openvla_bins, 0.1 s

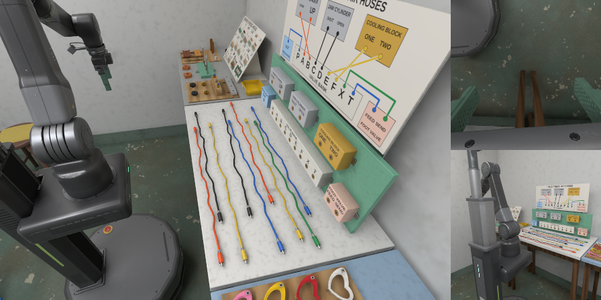R -511 -300 1004, 1 74 68, -33 -64 70, 110. Base. Camera 1439, 0 -74 -68

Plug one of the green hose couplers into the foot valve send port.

128 128 129 128 128 128 255 141 133 128
